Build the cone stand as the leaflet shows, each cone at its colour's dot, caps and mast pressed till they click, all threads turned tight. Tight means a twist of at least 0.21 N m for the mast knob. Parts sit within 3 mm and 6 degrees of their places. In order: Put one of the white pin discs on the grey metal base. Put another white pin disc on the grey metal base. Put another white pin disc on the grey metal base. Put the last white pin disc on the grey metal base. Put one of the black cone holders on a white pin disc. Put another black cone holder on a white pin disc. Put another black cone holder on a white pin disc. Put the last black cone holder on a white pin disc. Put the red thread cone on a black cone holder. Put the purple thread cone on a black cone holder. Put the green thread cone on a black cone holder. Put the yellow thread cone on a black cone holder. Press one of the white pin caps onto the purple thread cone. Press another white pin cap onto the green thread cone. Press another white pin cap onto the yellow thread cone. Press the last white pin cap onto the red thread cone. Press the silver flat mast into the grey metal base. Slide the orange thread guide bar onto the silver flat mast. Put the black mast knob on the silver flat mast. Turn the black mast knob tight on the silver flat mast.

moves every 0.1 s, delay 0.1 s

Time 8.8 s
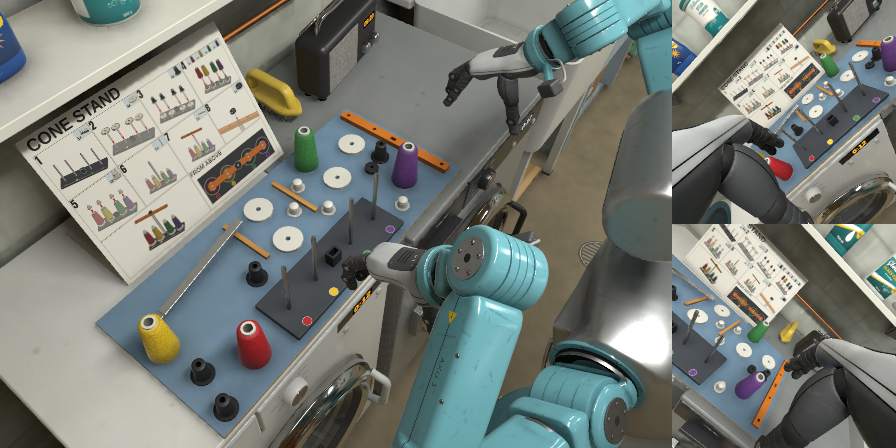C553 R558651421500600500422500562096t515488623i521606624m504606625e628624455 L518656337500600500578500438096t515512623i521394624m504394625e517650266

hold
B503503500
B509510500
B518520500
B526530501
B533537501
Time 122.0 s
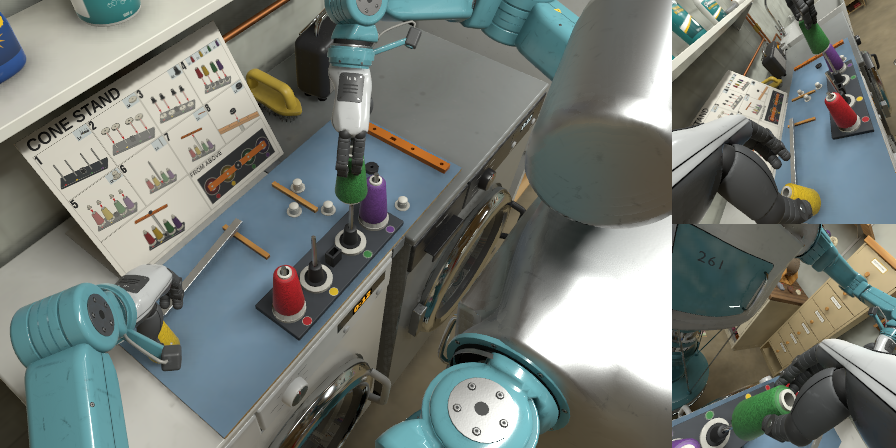C553 R506653398500600500485500401031t514524624i522569625m503570625e570621449 L444662332500600500494500400052t515486624i521420626m504420625e468626244

R501525500e505510503
R500531500
R500535500
R500536500
R500536500
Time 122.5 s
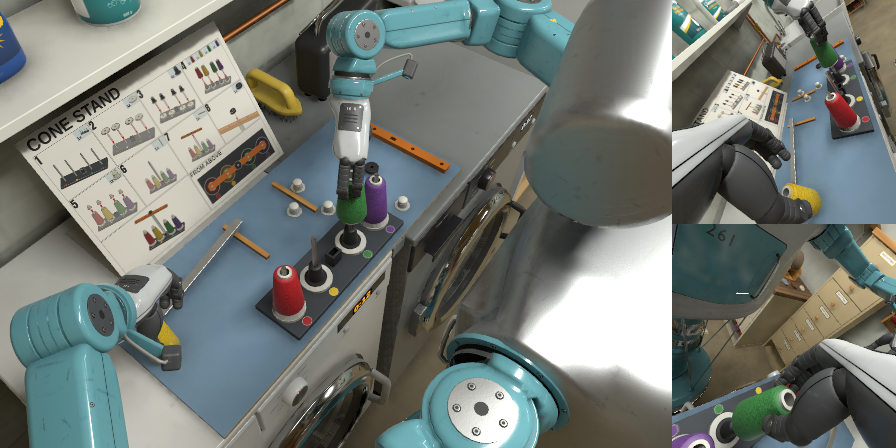C553 R506668398500600500485500401031t514524624i522569625m503570625e571628449 L444662332500600500494500400052t515486624i521420626m504420625e468626244

R500534500
R500528500e502511500
R500522500e502507500
R500515501
R500510500
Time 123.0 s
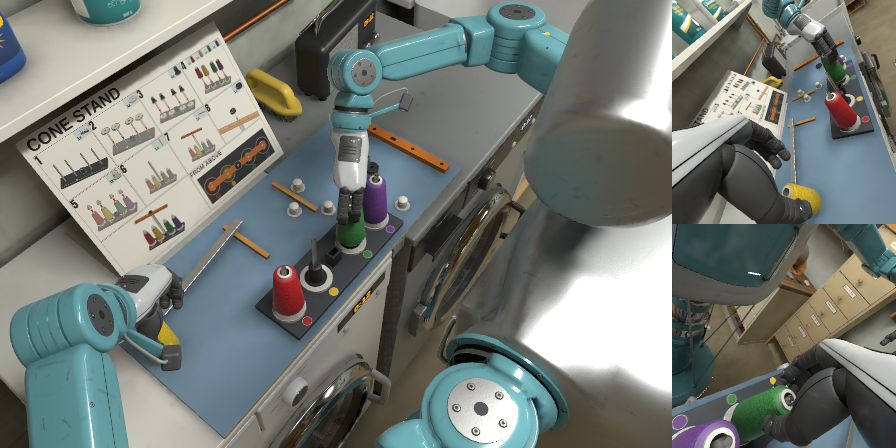C553 R506683398500600500485500401031t514524624i522569625m503570625e572635449 L444662332500600500494500400052t515486624i521420626m504420625e468626244

Rt502515496i499491498
hold
hold
R500500500t501507499i500495499m500497499
Rt499500500i501500500m500499500
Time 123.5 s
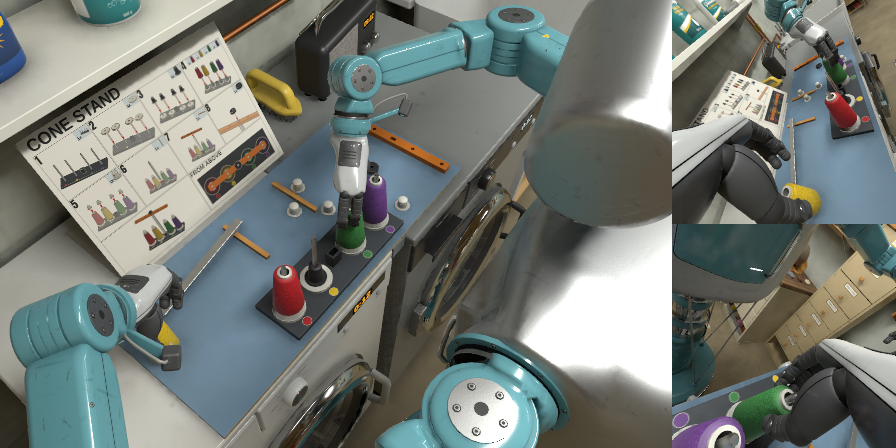C553 R506685398500600500485500401031t514524624i521570625m503571625e572637449 L444662332500600500494500400052t515486624i521420626m504420625e468626244

Rt500499500i500501500m500501500
Rt500499500i500502500m500502500
Rt500499500i500502500m500503500
Rt500498500i500503500m500503500
Rt500491500i500508500m500508500
Rt501492500
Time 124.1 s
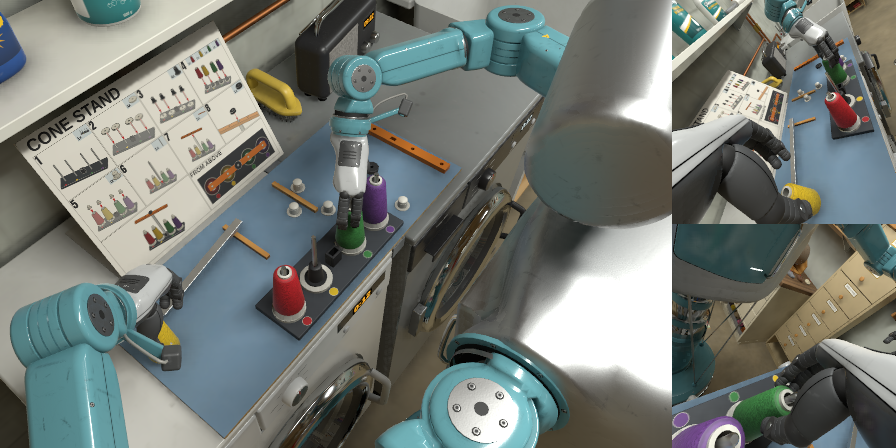C553 R506685398500600500485500401037t514521624i522572625m503574625e572637449 L444662332500600500494500400052t515486624i521420626m504420625e468626244

Rm501505500
hold
hold
hold
R501495501 L497502502
R501487501500501500500 L493505506500503500500
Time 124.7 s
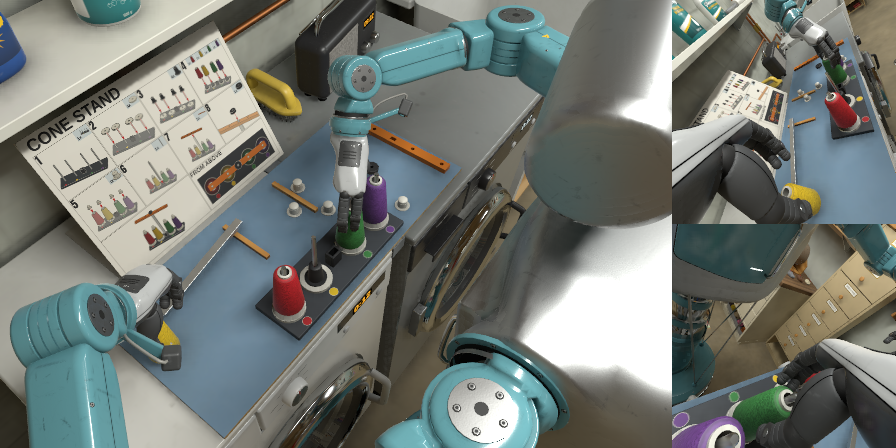C553 R506685398500600500485500401051t515514624i522580625m504580625e572637449 L444662332500600500494500400052t515486624i521420626m504420625e468626244

R503478505500503500500 L488510511500506500500
R506470511500505500500 L484515515500508500500e487501521
R511468520500509500500 L480519519500509500500
R516469527500514500500 L477522521500510500500
R519476532500517500500 L479525520500510500500
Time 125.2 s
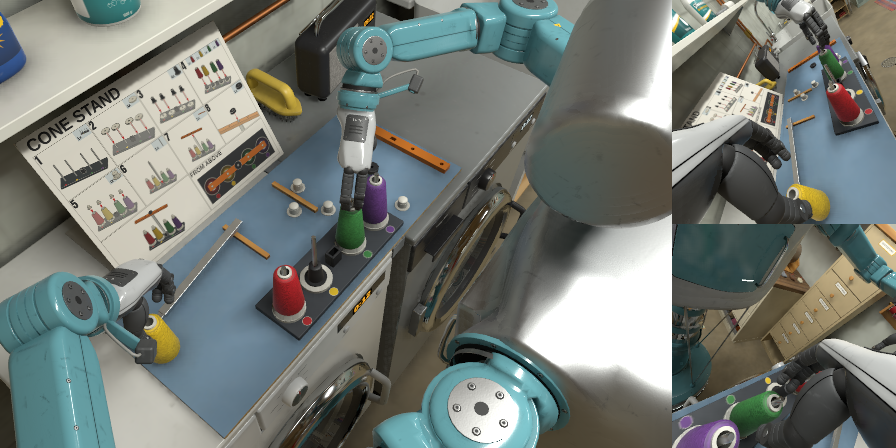C553 R509673403500600500478500403051t515514624i522580625m504580625e577631452 L437668339500600500483501401052t515486624i521420626m504420625e463627252

R519483533500518500500 L482524517500509500500
R519489531500518500500e539491509 L486521513500507501500
R518493530500518500500 L491519508500504501500
R518495530500518500500 L496513504
R518496531500518500500
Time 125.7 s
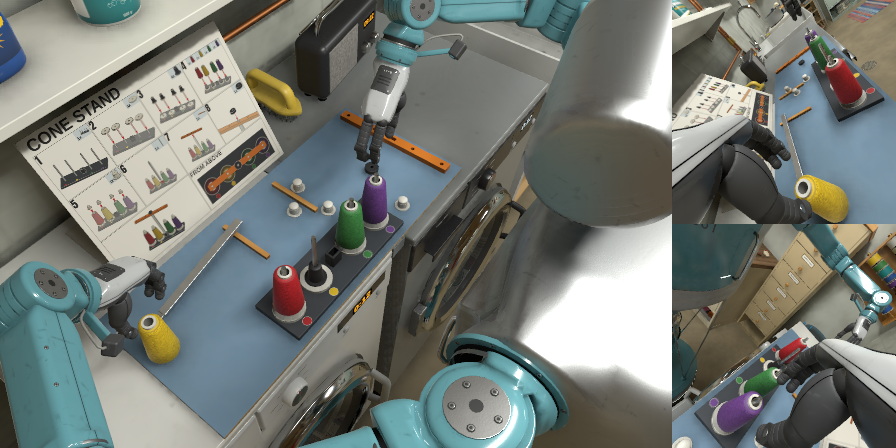C553 R519664419500600500448500415051t515514624i522580625m504580625e597626457 L429680347501600500469500405052t515486624i521420626m504420625e458633266

R518497530500518499500 L500501500
R518498530500518499500
R517498529500517500500
R517498529500517500500
R517499530500518500500
